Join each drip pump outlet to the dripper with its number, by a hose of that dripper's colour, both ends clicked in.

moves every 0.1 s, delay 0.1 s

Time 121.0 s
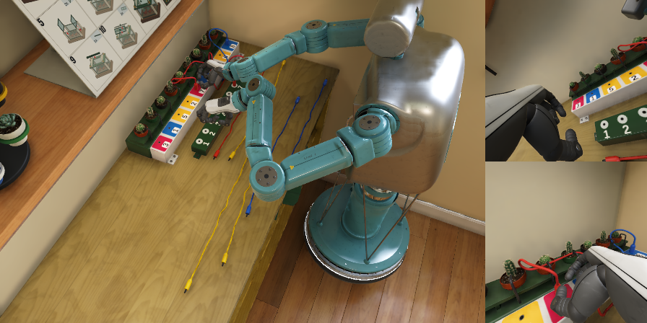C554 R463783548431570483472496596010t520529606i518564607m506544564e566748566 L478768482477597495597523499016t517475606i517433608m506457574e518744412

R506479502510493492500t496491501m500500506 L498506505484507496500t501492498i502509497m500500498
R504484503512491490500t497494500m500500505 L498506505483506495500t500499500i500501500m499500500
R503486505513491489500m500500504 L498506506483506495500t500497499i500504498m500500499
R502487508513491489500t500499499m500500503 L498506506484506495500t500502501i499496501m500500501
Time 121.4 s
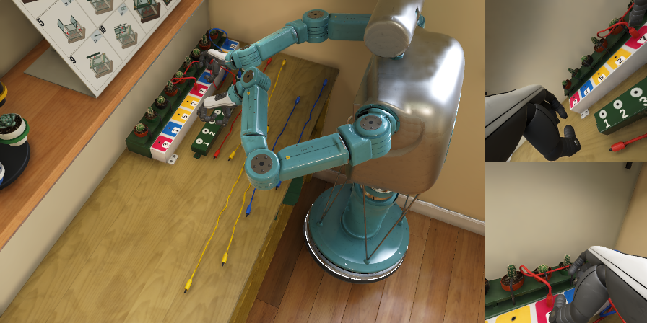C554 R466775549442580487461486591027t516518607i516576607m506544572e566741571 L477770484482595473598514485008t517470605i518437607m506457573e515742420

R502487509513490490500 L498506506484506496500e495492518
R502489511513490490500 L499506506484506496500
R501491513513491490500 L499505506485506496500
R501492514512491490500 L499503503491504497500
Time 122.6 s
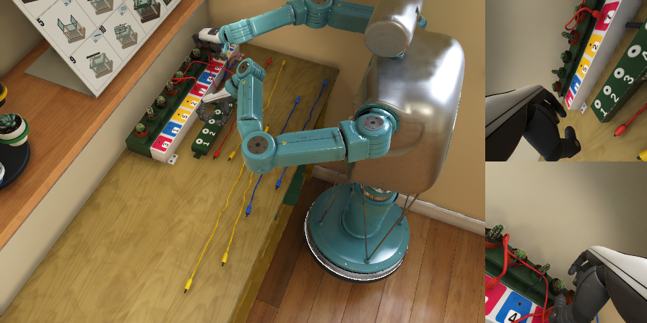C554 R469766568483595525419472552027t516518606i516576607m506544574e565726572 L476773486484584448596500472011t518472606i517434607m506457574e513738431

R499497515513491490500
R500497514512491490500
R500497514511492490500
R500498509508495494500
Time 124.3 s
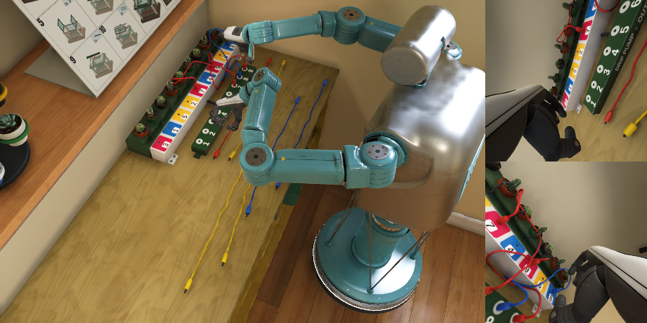C554 R498764571504589545415479549027t516518606i516576607m506544574e588724549 L486773481474584452588500453011t518472606i517434607m506457574e512738422

B473535464
B479527472
B486517482
B494507492
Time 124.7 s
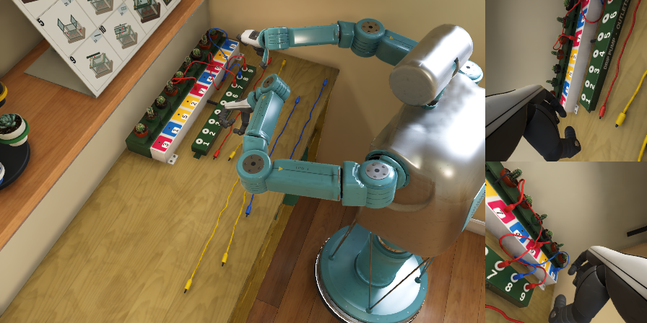C554 R512764567509589544421479558027t516518606i516576607m506544574e600724534 L491773478469584455583500444011t518472606i517434607m506457574e510738416

hold
hold
hold
hold
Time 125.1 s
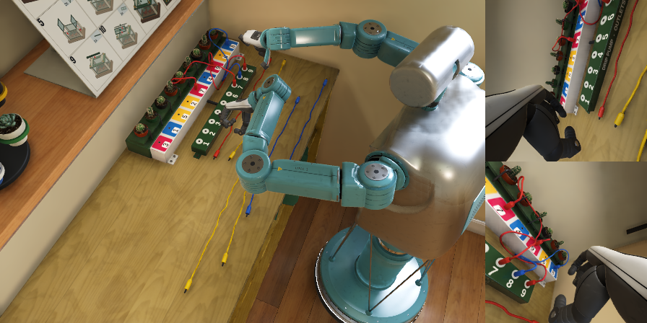C554 R513764567509589544421479558027t516518606i516576607m506544574e601724532 L491773479469584455583500444011t518472606i517434607m506457574e510738415

hold
hold
R510512511502497496500t501504500i501495500 L500517499
R522523521505495493500t501510500i501490500 L499535498
R528531529506494491500t500504499i500496499m500500499 L498545498
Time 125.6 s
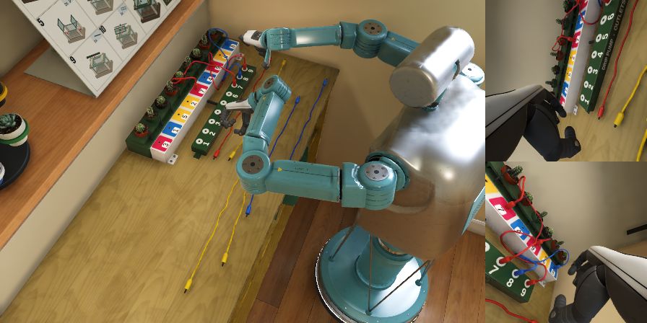C554 R515765568510589545420480557026t516518606i516575607m506544574e603725533 L492775478469584455583500444011t518472606i517434607m506457574e510740415

R530533531506493490500t500499500i500499500m500500501 L499546498
R531534531507492489500t500499500i500497500m500500501 L499542498500499500500
R531534531507492489500m500500501e523509520 L500534499e504512501
R530534531507493490500t500504500 L500519500
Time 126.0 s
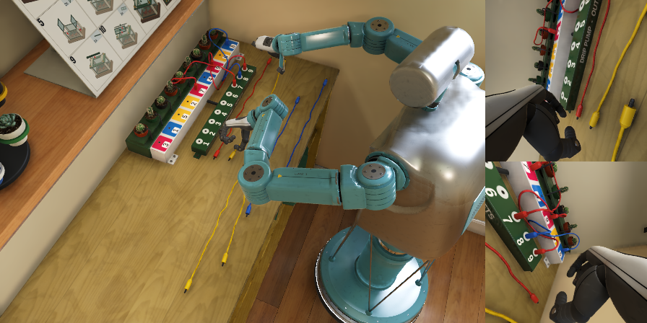C554 R528779581518582555412488546020t517522606i517570607m506544575e613731544 L491794477470584455583500444011t518472606i517434607m506457574e512749414

R528534528506493490500t501504500
R520535520505494491500t501504500
R511532511505495493500t501505498i501494498m500500498
R505520504503497496500t500500501i500499500m500500499 L500500500
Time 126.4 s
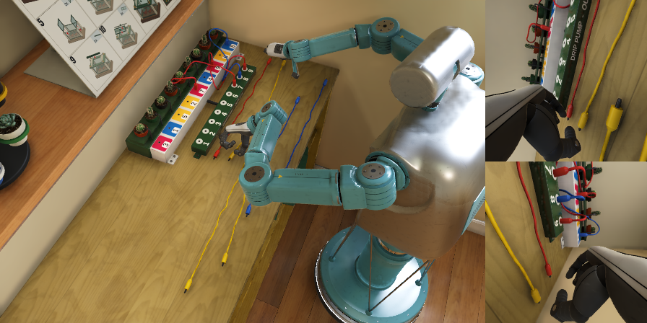C554 R540794593523573564407497536014t517526606i517566607m506544575e620736550 L491799477470584455583500444011t518472606i517434607m506457574e512750414

Rt500502499i501497499
Rt500499501i500503501m500500501
hold
Ri499502501
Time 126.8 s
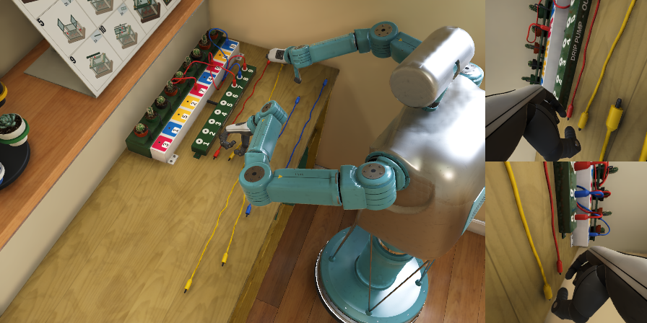C554 R541799594524571567406500534011t518528606i518564607m506544574e621739549 L491799477470584455583500444011t518472606i517434607m506457574e512750414

hold
R500500501
R499499501 L500500501
hold
R500500500
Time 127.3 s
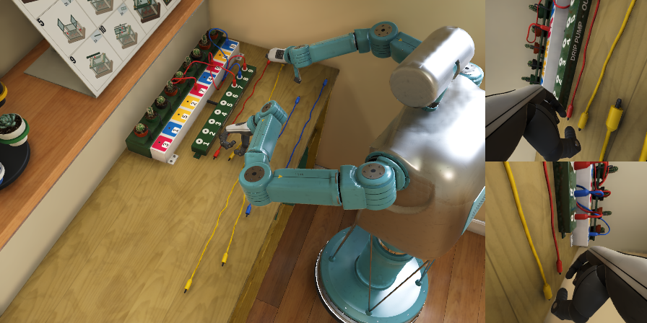C554 R541799594524571567406500534012t518528606i517566608m506544574e620739549 L491799477470584455583500444011t518472606i517434607m506457574e512750414

hold
hold
R507510505500501500500 L502511503500496500500
R513519509500502500500 L504521505500493500500
R510523508 L503522504500494500500
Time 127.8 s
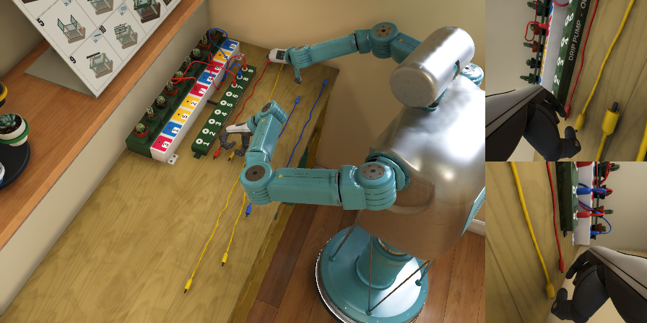C554 R543801596524571566406500535012t518528606i517566608m506544574e621739549 L492802478472584454585500448011t518472606i517434607m506457574e513751415

R504518503e498507497 L501517501500497500500
R500510499 L500510499
hold
R500502500
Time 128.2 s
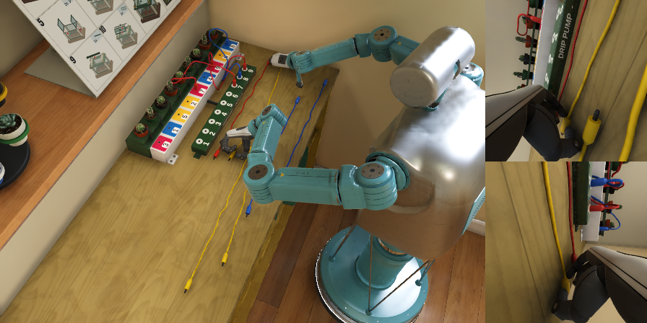C554 R545807597525571566407500535012t517528606i517566608m506544574e621742549 L492808479473584453587501451011t517471606i517434607m506457574e515755418

hold
Rt501503500i501497500 Lt500498501i500502501
Rt501505500i501495500 Lt500496501i500504501
hold
Ri500495500 Lt501497500i501505500
Ri500495500 Lt501498500i501505500
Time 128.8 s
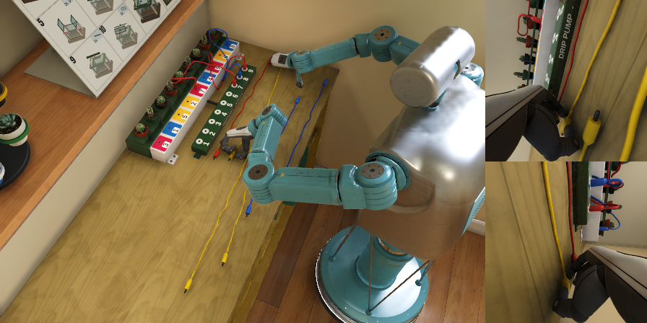C554 R545807597525571566406500535007t517531606i518563608m506544574e621742549 L492807479473584453587501451007t517469607i518436608m506457574e515755418

Rt500501500i500495500 Li501505500
Rt500502500i500495500 Lt500498500i500505500
Ri500500501 Lt500498500i500505500
Rt501506497i501494496m500500499 Lt501502500i499500500
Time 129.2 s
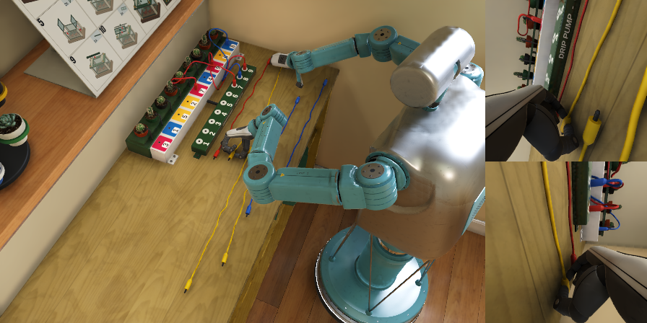C554 R544807597525571566406499535003t517533606i518559608m506544574e621742549 L492807479473584453587501451003t517467606i518440607m506457574e515755418

Rt502513493i503487492m500500497 Lt501494497i501506497m500500499
Rt503518489i504482488 Lt502487492i503513492m500500497
Rm500500497 Lt503481489i504517489
Rt502519489i504481488m500500497 Lm500500497
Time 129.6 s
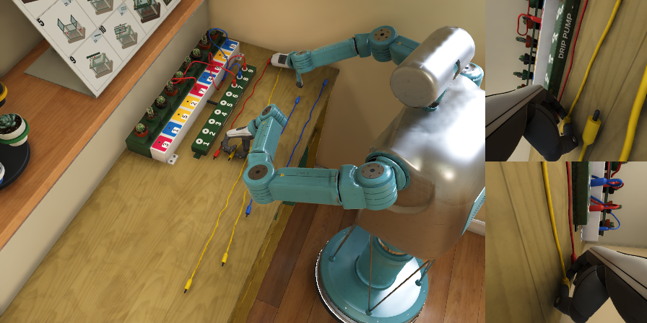C554 R545807597525571566406499535002t518535606i518559607m506544572e621742549 L492808479473584453587501451001t517465605i518441607m506457573e515755418

Rm500500497 Li504518490m500500497
Rm500500497 Lt502483491m500500497
R500503500 Lm500500497
Rm500500497 Li504518489m500500497
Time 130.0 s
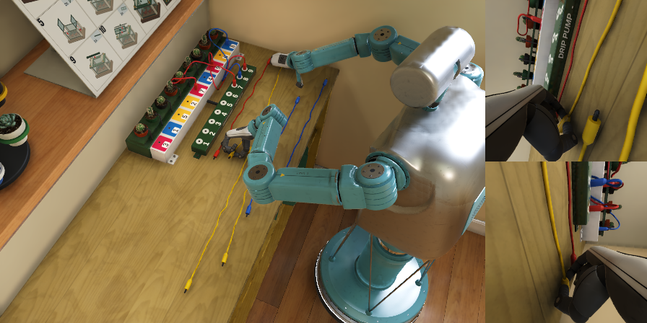C554 R545807597525571566406499535001t518535606i518559608m506544568e621742549 L492808479473584453587501451000t518464605i518442607m506457569e515755418

hold
R500502500 L500502500m500500497
R500496499m500500497 L501500501
R499488497 L502496502
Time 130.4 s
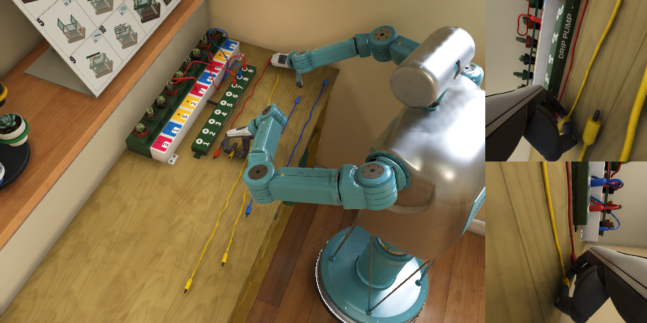C554 R545807597525571566406500535001t518535606i518559608m506544565e621742549 L492808479473584453587501451000t518464605i518442607m506456565e515755418

R498477497499502503500t502517489i504482488m500501498 L502491503m500499498
R499471496498505506500t502513492i503486491m500501498 L501486503t502487493i503515491
R499470497498508509500t501509495i502489494 L501483503501500500500t501491496i502511494m500499498
R499472496497511512500t501508496i502491495m500501499 L501481502503499499500t501494497i502508495m500499498
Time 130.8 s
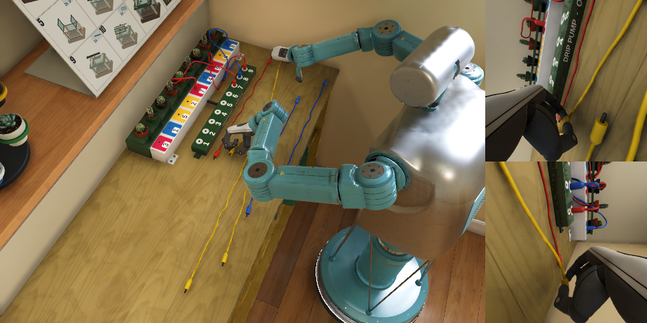C554 R544797595524573564408495540002t518534606i518558608m506545562e623738551 L493803480473584453587500451000t518464605i519442607m506456563e515754419

R500472495496512514500e505488505 L500481499506498499500m500499499
R501473495496512514500 L499482497509497499500
R500474494497511514500 L498482495510496498500
R500475492497512514500 L498483495510496498500
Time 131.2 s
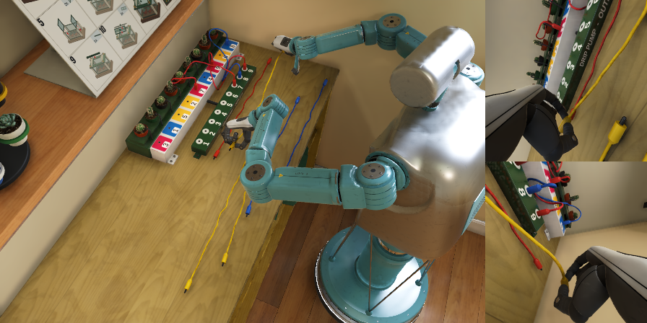C554 R544785593518581556419479556002t518534606i519558608m506545562e626734553 L493795480476589461589504454002t518465605i520442607m506455562e513751416

R499477487496512514500 L499483496510497498500e495493485
R497478483496511514500 L500483498510497498500e495492487
R496479481497511514500 L500482499510497498500
R496480481497512513500 L500482499510497498500
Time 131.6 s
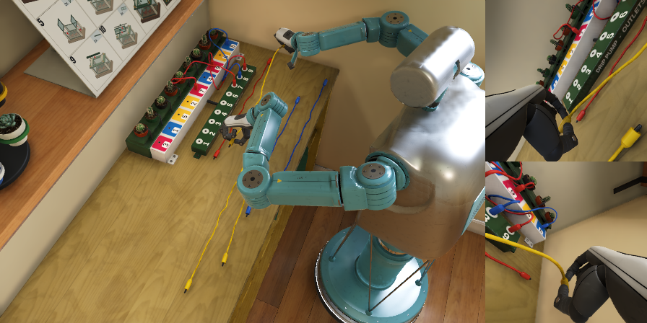C554 R543776587509586549436467569002t518534606i519558608m506545562e627731554 L493788479481595474591507460002t518465605i520442607m506455562e511748410

R497480480496512513500 L501482498510497498500
R497480480496512514500e493494496 L501483498510496498500
R497481481496511514500 L501483498510496499500
R496481481497511514500 L501482498510497499500
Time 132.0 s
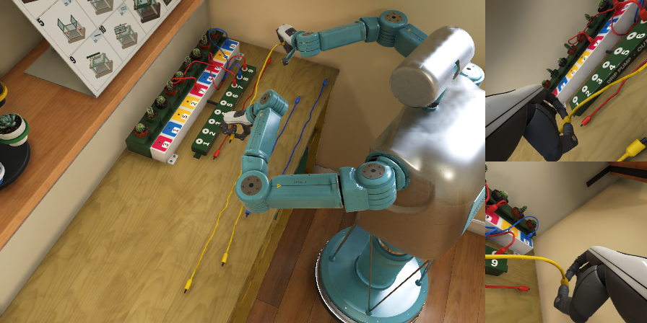C554 R541767578499590544458459581002t518534606i519558608m506545562e624730553 L493780479485598488593510466002t518465605i520442607m506455562e510747405

R496480480497512514500 L502482498510497498500
R497481482497511512500 L502484497510497498500
R498488489498507508500 L501490498506498499500
R499496496
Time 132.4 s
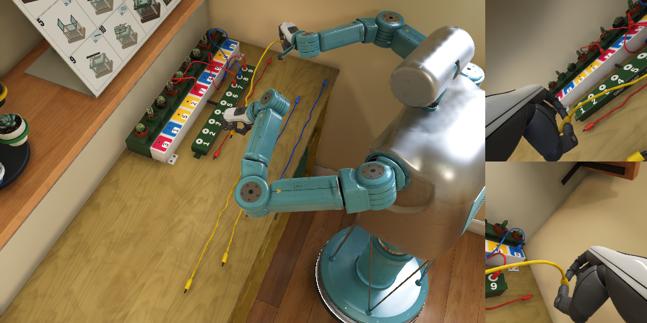C554 R539759570488590541479457588002t518534606i519558608m506545562e621729550 L494773478487599502595513471002t518465605i520442607m506455562e509746401

hold
hold
hold
hold
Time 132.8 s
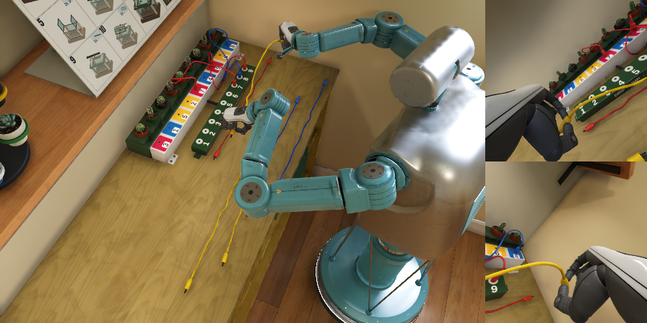C554 R539758570487590541481457588002t518534606i519558608m506545562e620729550 L494773478487599502595513472002t518465605i520442607m506455562e509746401

hold
B503498504
B511495517
B522491534
B532488549
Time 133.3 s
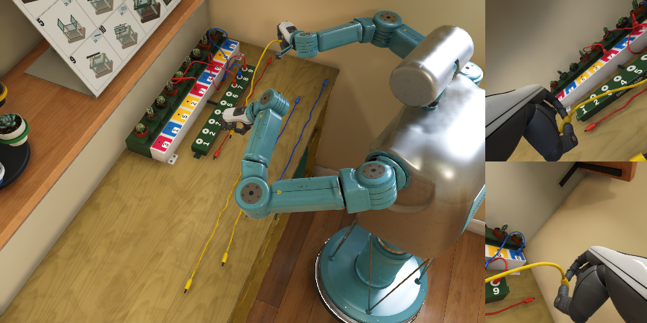C554 R535758569486590541479457588002t518534606i519558608m506545562e616729551 L493772477487599502596513474002t518465605i520442607m506455562e509746400

B538485558
B541484562
B540485560
B535487553
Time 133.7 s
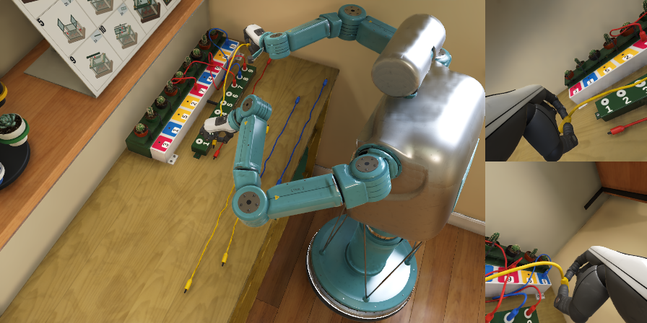C554 R504759565480590538464457583002t518534606i519558608m506545562e587729560 L478773466487599499599513490002t518465605i520442607m506455562e507746393

B526489541
B515493525
hold
hold
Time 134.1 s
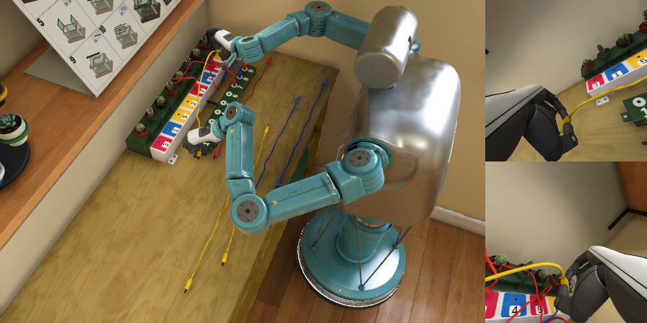C554 R480759558475590535453457577002t518534606i519558608m506545562e564729564 L467773457488599498599512503002t518465605i520442607m506455562e507746388

hold
Lt502493498i501509495m500500501
hold
hold
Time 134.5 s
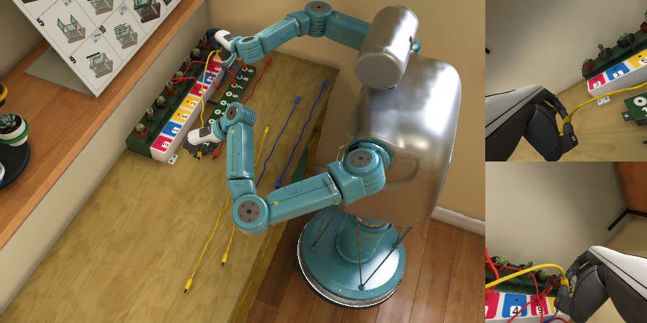C554 R481758557475590535454457577002t518534606i519558608m506545562e564729564 L468773457488599498599513503002t518465605i520442607m506455562e507746388

hold
hold
R498499505497505505500 L502502515506499501500
R496498510493510510500 L505505531513497502500
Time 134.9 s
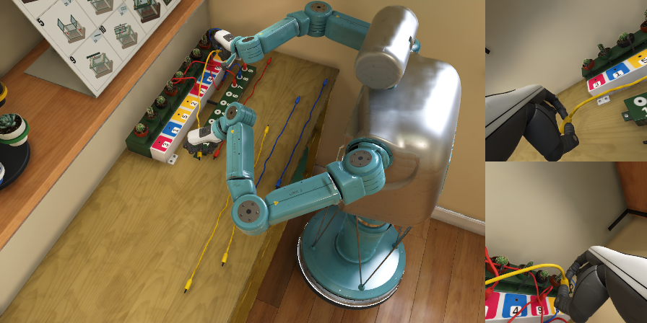C554 R481759557475590535454457577002t518534606i519558608m506545562e564729564 L468773457488599498599513503002t519466606i520443607m506455563e507746388

R495498512492512512500 L506507539516496503500
R495498512492512512500 L506506541517496504500t501491496i501509494
R495497511492512512500 L507506541517496504500
R496497512492512512500 L507507541517496503500t500489495i501511493e503515522
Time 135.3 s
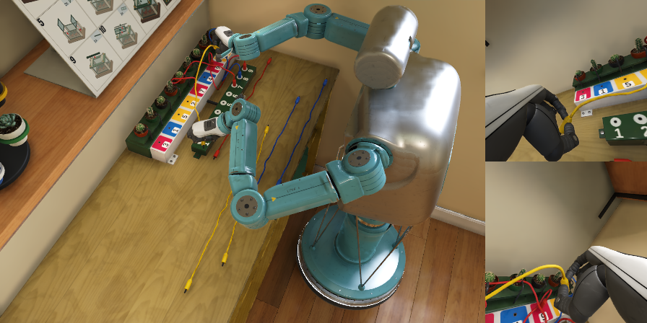C554 R479757562466589530474460588002t518534606i519558608m506545562e564731564 L470775473483597518598515511002t519466606i520443607m506455563e507752396

R495498512492512512500 L507507541518496503500t501487494i502512492e504514522
R495498511492512512500 L507507541518496504500t501485492i503514491e505516523
R495497511492512512500 L507507541517497504500t502483491i504516489
R495497512492512512500 L506507541517497503500t502482490i504517488
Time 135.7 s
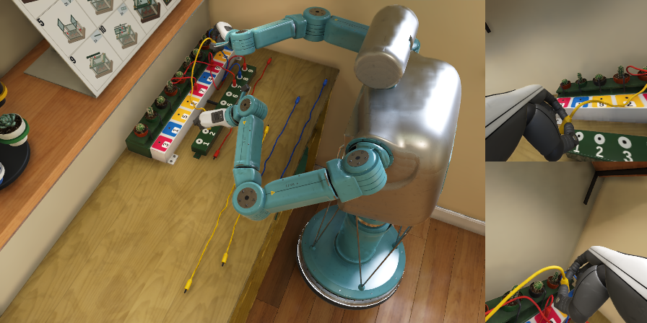C554 R476756567455585527497469595002t518534606i519558608m506545562e563733562 L473778491477588541597515521001t519465606i518443607m506455563e509759406

R495497512492512512500 L506506541517496503500t501484491i503516489
R495498511492512512500 L507506541518496504500t501483491i504517489e512516527
R495498511492512512500 L507507541518496504500t501482490i504517488e513514527
R495497511492512512500 L507507541517496503500t501484491i503516489e515513529
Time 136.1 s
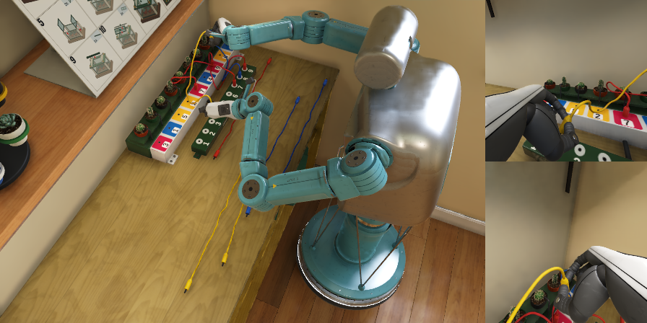C554 R474755572445579526519482596002t518534606i519558608m506545562e562735561 L476780510471574561595512530001t519465606i519443607m506455563e513767418

R495497512492512512500 L507507542517496503500t500487493i503513491e517513530
R496498511493512511500 L507507542517496503500t500489494i503512492e518511531
R497499506496507507500 L506507541517496504500t500487493i503514491e519509532
L506507540517496504500t501485492i504515490e520505533
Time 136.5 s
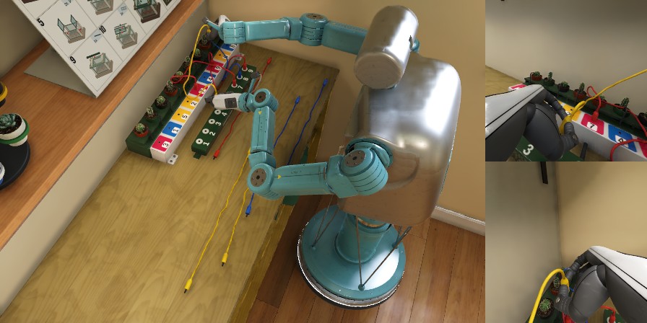C554 R471754577436572528538498592002t518534606i519558608m506545562e561735558 L479782529464555575592507538001t519465606i518443607m506455563e520772431

L506506536515497503500t501483490i504517488e514497530
R500500500500500500500 L505504529512498502500t501482490i504517487e508490525
L503502516507499501500e503492515
L501500505t501484491i504516488
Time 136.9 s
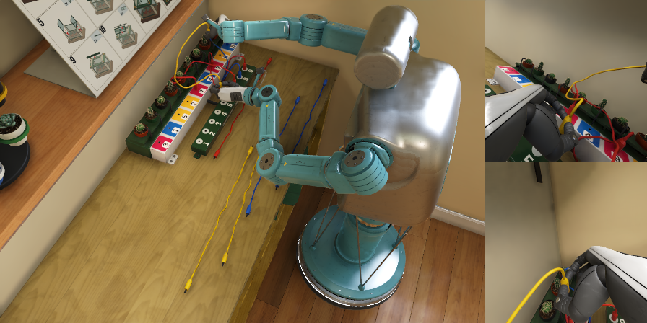C554 R471753578435571529540500592002t518534606i519558608m506545562e560735558 L481784545459536584590502544001t519465606i519443607m506455563e527771444

L500500500501500500500t500488494i503513491m500500499
Lt499492496i502509494
Lt499494497i502508495
hold
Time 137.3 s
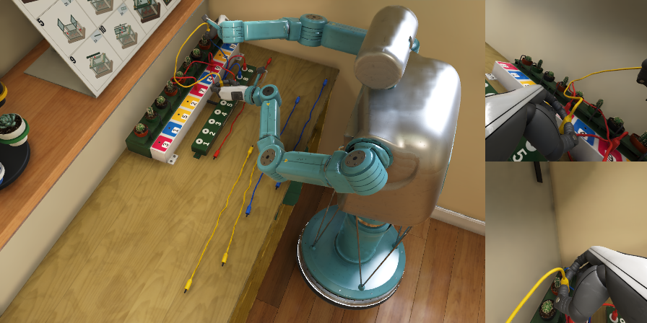C554 R471753577435571529540500592002t518534606i519558608m506545562e560735558 L481784546458533585590501544001t519465606i518443607m506455562e527770445

Lt500493497
R501500500
hold
hold
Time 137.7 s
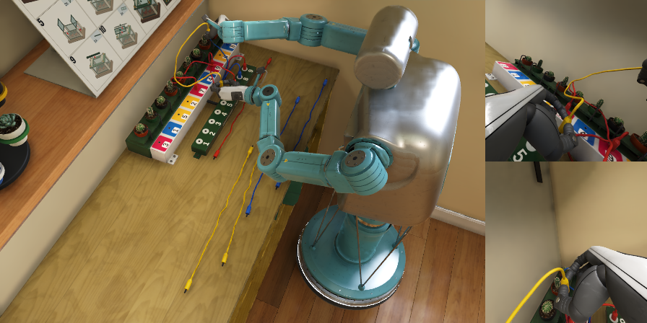C554 R471753577435571529540500592002t518534606i519558608m506545562e560735558 L481784546458533585590501544002t518466606i519443607m506455562e527770445

hold
L512507505e502497506
L522514510499500501500e507497512
L518519509e510502511
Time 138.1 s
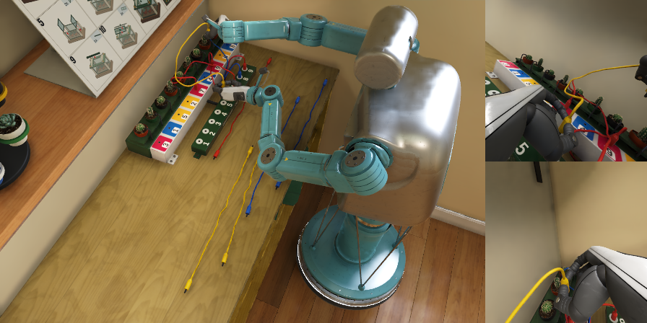C554 R471753577435571529540500592002t518534606i519558608m506545562e561735558 L485786547458533585590501544002t518466606i519443607m506455562e527770446

L508520504e509505506
L502513500
hold
L500500500
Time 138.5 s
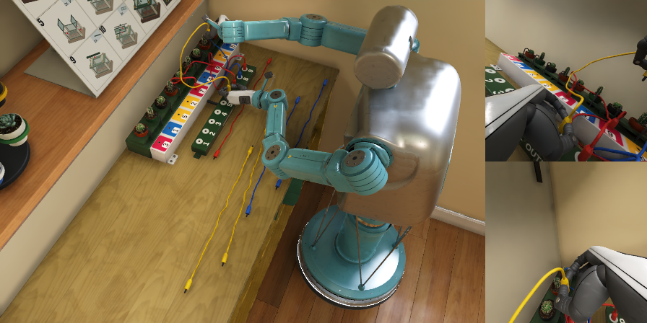C554 R471753577435571529540500592002t518534606i519558608m506545562e561735558 L488792549458534584590502544002t518466606i519443607m506455562e531771449

hold
hold
L499501501
L499502502
L499502502
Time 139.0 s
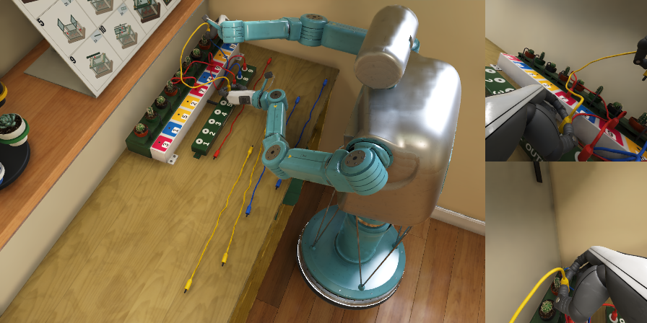C554 R471753577435571529540500592002t518534606i519558608m506545562e561735558 L488793549458534584590502544002t518466606i519443607m506455562e531771449

L500503500
L500506500
L500507500
L500505500
